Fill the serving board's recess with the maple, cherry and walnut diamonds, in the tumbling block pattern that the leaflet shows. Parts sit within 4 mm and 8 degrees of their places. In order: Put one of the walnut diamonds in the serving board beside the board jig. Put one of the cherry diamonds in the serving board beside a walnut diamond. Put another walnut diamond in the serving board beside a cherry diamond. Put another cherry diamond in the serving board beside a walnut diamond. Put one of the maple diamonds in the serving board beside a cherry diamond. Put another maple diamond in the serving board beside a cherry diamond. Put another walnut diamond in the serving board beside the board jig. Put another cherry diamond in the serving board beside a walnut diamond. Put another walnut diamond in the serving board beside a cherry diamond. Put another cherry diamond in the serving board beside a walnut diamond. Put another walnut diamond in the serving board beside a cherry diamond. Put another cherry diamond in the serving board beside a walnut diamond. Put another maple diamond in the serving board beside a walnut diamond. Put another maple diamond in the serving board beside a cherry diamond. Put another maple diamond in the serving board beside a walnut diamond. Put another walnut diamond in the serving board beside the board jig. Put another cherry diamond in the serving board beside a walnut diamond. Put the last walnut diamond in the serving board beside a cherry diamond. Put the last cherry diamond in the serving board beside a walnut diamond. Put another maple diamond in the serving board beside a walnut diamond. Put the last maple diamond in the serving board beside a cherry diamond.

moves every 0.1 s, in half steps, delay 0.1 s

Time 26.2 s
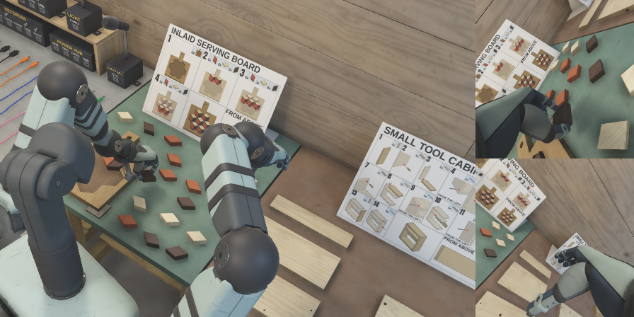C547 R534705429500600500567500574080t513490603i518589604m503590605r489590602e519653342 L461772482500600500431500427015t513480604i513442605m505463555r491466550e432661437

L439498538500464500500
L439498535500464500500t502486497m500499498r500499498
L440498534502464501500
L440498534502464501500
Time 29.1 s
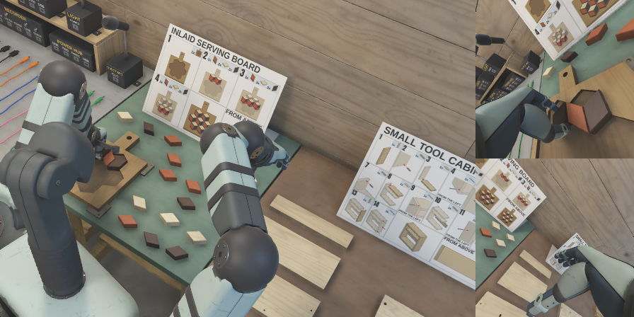C547 R534705429500600500567500574080t513490603i518589604m503590605r489590602e519653342 L428780503499600500496500400015t513480604i512442605m505462553r491463547e430669447

L500504497
hold
hold
Lt500488497i502512497
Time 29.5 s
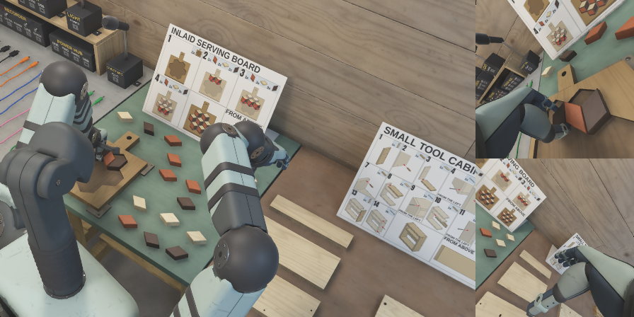C547 R534705429500600500567500574080t513490603i518589604m503590605r489590602e519653342 L428781503499600500496500400015t513480604i512442605m505462553r491463547e430670447

Lt500496499i501504499
Lt500501500i500499500
hold
Lt500501500i500499500
hold
Lt500502500i500498500
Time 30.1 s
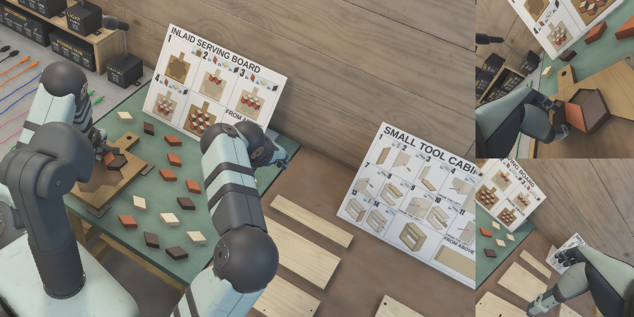C547 R534705429500600500567500574080t513490603i518589604m503590605r489590602e519653342 L428781503499600500496500400019t513482604i512440605m505462553r491463547e430670447

Lt500505500i500495500m500501502r500501502
Lm500501505r500502505
Lt500503500i500497500m500502506r500502505
Lm500501506r500502506
Lm500500505
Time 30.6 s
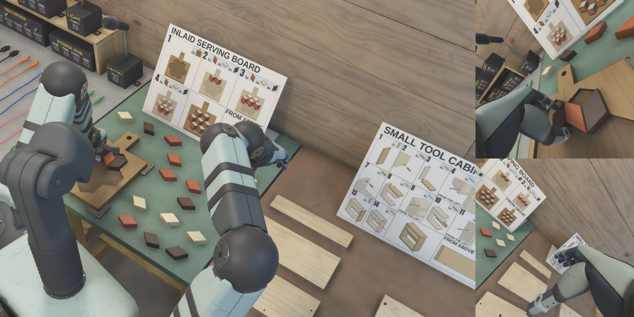C547 R534705429500600500567500574080t513490603i518589604m503590605r489590602e519653342 L428781503499600500496500400024t513486604i512435605m505464559r491466552e430670447

Lr500500503
Lt500499500r500500502
hold
L500496497
L500484497
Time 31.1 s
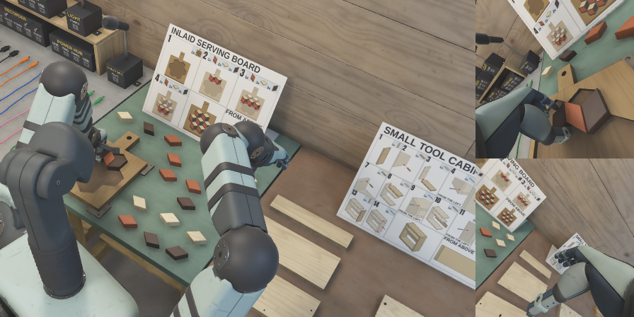C547 R534705429500600500567500574080t513490603i518589604m503590605r489590602e519653342 L428781503499600500496500400024t513486604i512435605m505464562r491466555e430669447

L504468498501502498500
L524458499501504498500
L551458501500506500500
L578472503499508502500
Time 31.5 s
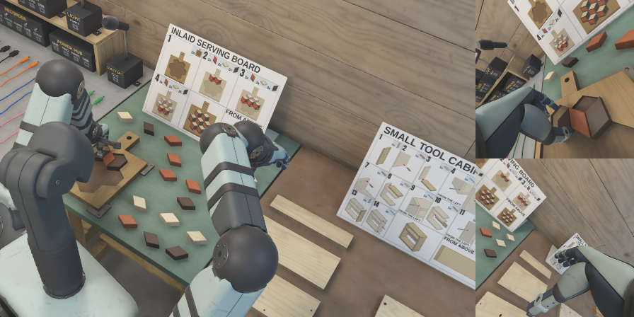C547 R534705429500600500567500574080t513490603i518589604m503590605r489590602e519653342 L433774504500600500493500400024t513486604i512435605m505464562r491466556e431665442

L596490504500508500500
L601500504500508500500
L603502505500508500500
L601502504500508500500
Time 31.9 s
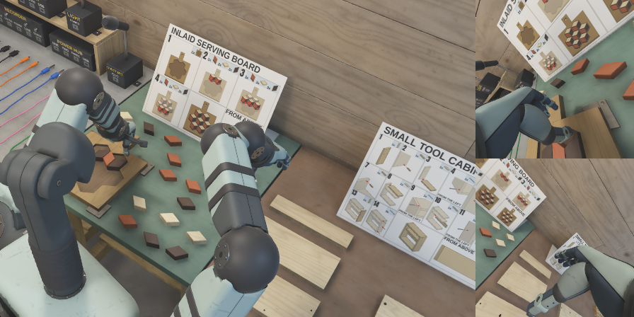C547 R534705429500600500567500574080t513490603i518589604m503590605r489590602e519653342 L454773505499600500488500401024t513486604i512435605m505464562r491466556e442667439

L601500504500508500500
L598500504500508500500
L591502503500506497500
L571500502500504497500
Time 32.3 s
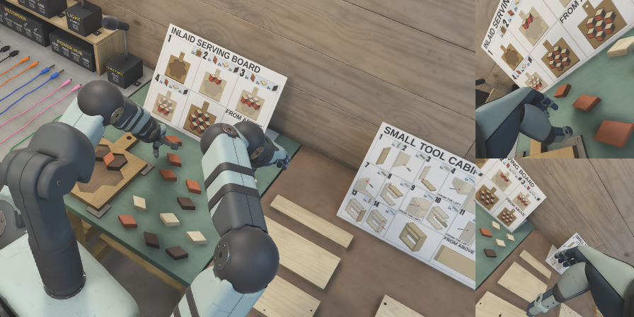C547 R534705429500600500567500574080t513490603i518589604m503590605r489590602e519653342 L474773506500600500483500402024t513486604i512435605m505464562r491466556e452673437

L548500501500504500500
L524498499
L508498499
hold
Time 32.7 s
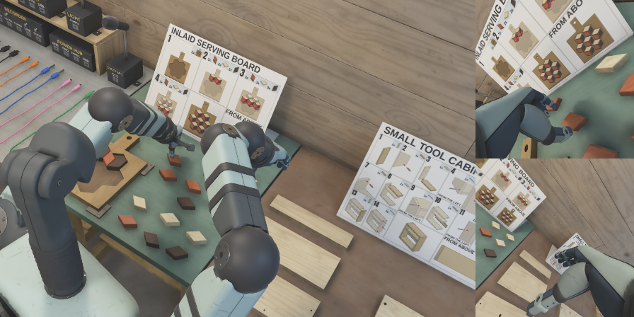C547 R534705429500600500567500574080t513490603i518589604m503590605r489590602e519653342 L481773507499600500481500402024t513486604i512435605m505464562r491466556e454675436

hold
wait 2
L498508499
L498520499
L500532500501498498500
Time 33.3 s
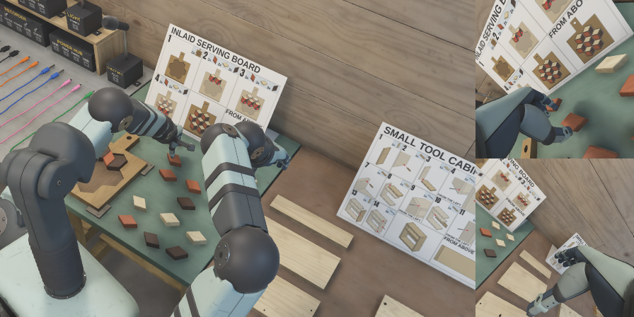C547 R534705429500600500567500574080t513490603i518589604m503590605r489590602e519653342 L481775507499600500481500402024t513486604i512435605m505464562r491466556e455676437

L500538500
L501536498
L500526497
L498514499
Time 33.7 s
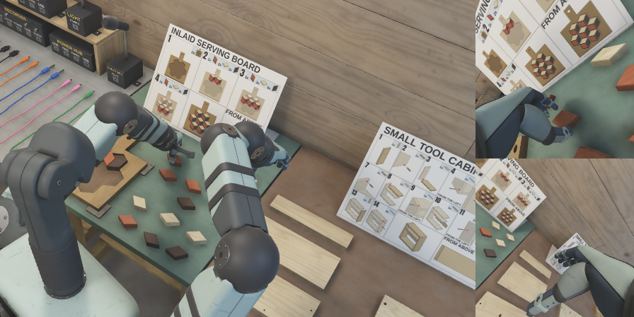C547 R534705429500600500567500574080t513490603i518589604m503590605r489590602e519653342 L482782507500600500482500402024t513486604i512435605m505464562r491466556e457681440

hold
hold
hold
Lt500497500i500504500
L500496497t500495500i500505500
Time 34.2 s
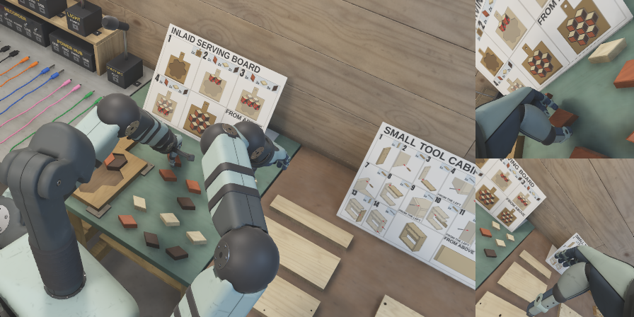C547 R534705429500600500567500574080t513490603i518589604m503590605r489590602e519653342 L481784507500600500482500402023t513485604i512436605m505464562r491466556e457681440

Li500505500
Lt500496500i500505500
Lt500496500
Lt500497499i501504499
Lt500492498i501509498m500500498r500500498
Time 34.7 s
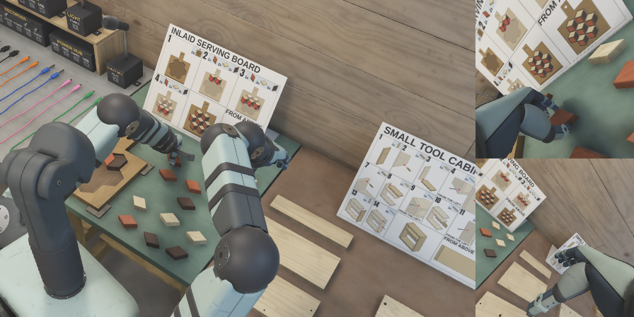C547 R534705429500600500567500574080t513490603i518589604m503590605r489590602e519653342 L482783507500600500482500402017t513481605i512441606m506464562r491466556e457681440

Lt501487497i502514496m500500497
L498490499r500500497
L498474499t501486497i502514497m500500497
L491456498500506500500i502513497m500500497r500500498
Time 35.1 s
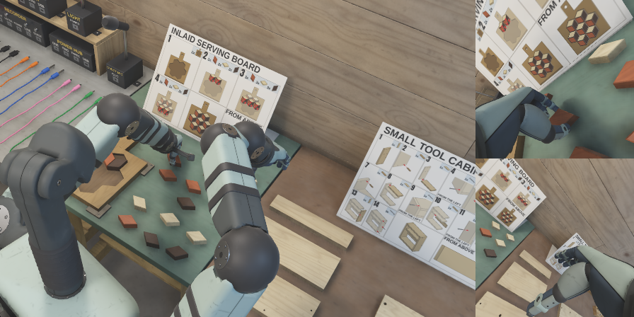C547 R534705429500600500567500574080t513490603i518589604m503590605r489590602e519653342 L482782507500600500482500402015t513481604i513442605m506463559r491466553e456680439

L476444498500516500500r500500498
L453452497500524500500m500500497r500500498
L430472496500530500500e447468513
L416490497500534500500m500500498r500499498e440478525
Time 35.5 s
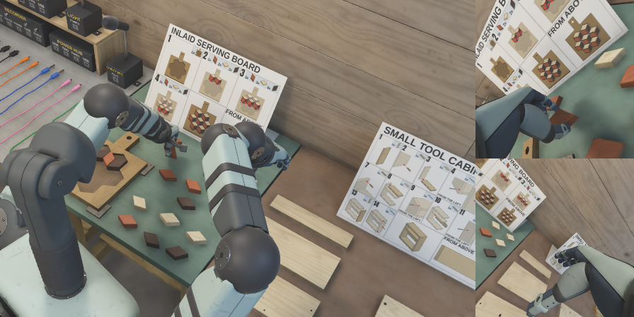C547 R534705429500600500567500574080t513490603i518589604m503590605r489590602e519653342 L475773507500600500469500405015t513480604i513442605m506463556r491466551e447671439

L413496498500536500500e432486532
L413498498500534500500m500499498r500499498
L413498498500534500500
L413496498500534500500
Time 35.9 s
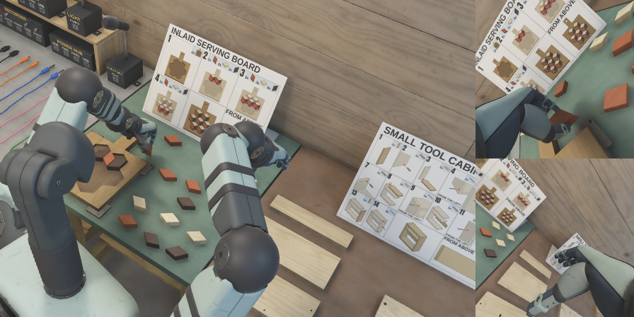C547 R534705429500600500567500574080t513490603i518589604m503590605r489590602e519653342 L457772507500600500446500416015t513480604i513442605m506463554r491465549e432668446

L412498496500536500500r500499498
L412498496500536500500
L412498496500536500500
L416498497502534501500
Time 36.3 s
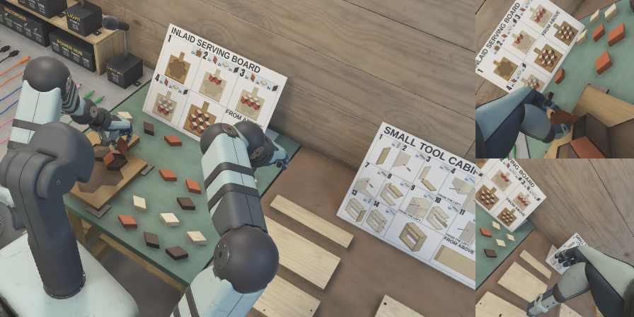C547 R534705429500600500567500574080t513490603i518589604m503590605r489590602e519653342 L438772507500600500427500432016t513480604i513442605m506462553r491464547e415670451

L420500496502532501500
L436504496500526500500
L456510497500520500500
L476510498500512500500t502486497
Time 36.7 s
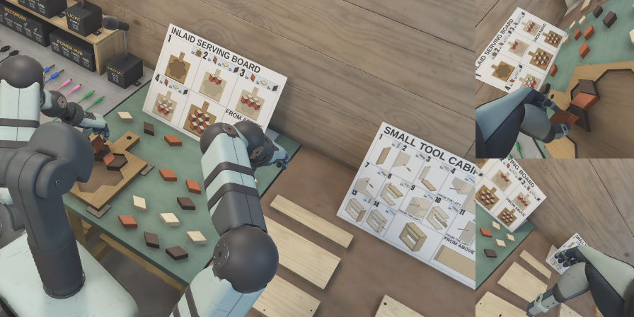C547 R534705429500600500567500574080t513490603i518589604m503590605r489590602e519653342 L423773507500600500414500449016t513480604i513442605m506462553r491464547e405674454

hold
hold
L501498496
hold
